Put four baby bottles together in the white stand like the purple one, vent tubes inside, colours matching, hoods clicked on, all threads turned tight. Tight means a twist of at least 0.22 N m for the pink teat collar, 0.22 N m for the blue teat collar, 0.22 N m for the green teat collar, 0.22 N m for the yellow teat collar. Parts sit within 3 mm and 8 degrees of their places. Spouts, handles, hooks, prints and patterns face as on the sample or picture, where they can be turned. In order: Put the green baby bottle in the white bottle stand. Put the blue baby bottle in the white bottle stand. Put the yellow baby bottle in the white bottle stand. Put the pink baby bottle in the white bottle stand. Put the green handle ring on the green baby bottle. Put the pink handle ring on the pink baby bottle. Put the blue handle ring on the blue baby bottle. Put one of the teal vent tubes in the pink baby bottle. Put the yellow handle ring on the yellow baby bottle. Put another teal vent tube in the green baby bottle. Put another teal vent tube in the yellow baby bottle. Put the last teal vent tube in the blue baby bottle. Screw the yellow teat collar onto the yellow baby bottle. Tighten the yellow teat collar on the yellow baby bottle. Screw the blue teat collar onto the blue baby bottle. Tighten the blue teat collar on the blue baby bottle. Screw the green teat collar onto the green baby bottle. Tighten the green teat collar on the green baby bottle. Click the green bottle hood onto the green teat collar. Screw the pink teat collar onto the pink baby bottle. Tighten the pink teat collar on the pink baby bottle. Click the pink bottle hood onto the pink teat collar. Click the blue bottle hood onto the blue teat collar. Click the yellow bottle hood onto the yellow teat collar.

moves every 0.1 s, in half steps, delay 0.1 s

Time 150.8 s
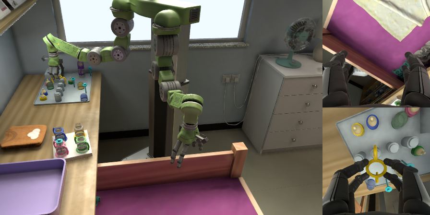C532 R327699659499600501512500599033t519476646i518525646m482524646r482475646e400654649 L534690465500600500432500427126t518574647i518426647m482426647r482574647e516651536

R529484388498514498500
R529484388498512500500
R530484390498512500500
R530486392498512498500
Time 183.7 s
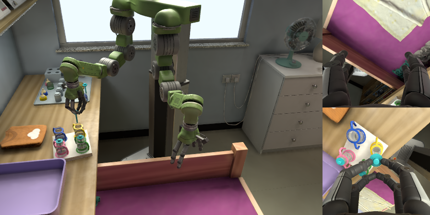C532 R395688540500600500556500583017t519485647i518518647m482506643r482493643e428653605 L534690465500600500432500427126t518574647i518426647m482426647r482574647e516651536

hold
hold
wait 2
R498498504
hold
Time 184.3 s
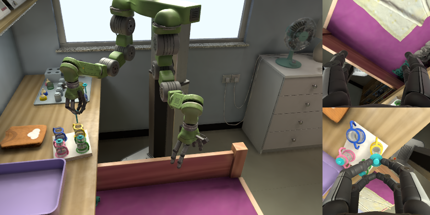C532 R395688540500600500556500583017t519485647i518518647m482506643r482493643e428653605 L534690465500600500432500427126t518574647i518426647m482426647r482574647e516651536

R500498504
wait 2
R502504504
R502512504
R502516504
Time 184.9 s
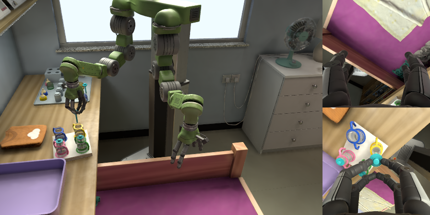C532 R395688541500600500556500583017t519485647i518518647m482506643r482493643e428653605 L534690465500600500432500427126t518574647i518426647m482426647r482574647e516651536

R500520502e502510502
R500538502e504512506
R500554504e505522510
R502560504
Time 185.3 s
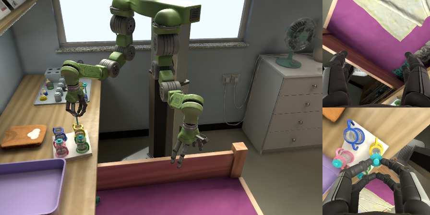C532 R395692541500600500556500583017t519485647i518518647m482506643r482493643e428656606 L534690465500600500432500427126t518574647i518426647m482426647r482574647e516651536

R502558502
R500544502
R500528502
R500516504
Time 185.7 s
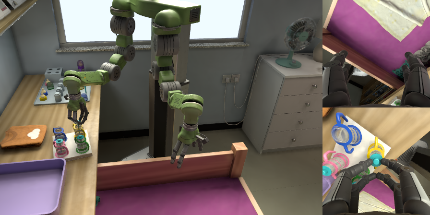C532 R395706541500600500556500583017t519485647i518518647m482506643r482493643e429662607 L534690465500600500432500427126t518574647i518426647m482426647r482574647e516652536

R502512504
R500508504
R500502502
hold
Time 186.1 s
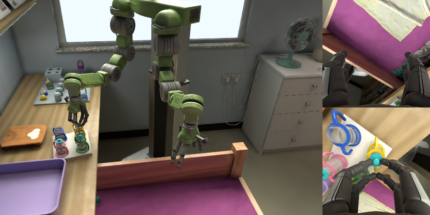C532 R395708541500600500556500583017t519485647i518518647m482506643r482493643e429663608 L534690465500600500432500427126t518574647i518426647m482426647r482574647e516652536

hold
Rt500508497i500487495m500498499r500502499
R500504502t500499499i500496498m500508502r500493502
Rt500489500i500507499m500519503r500482503
R502500504t500486500i500511500m500522503r500479503
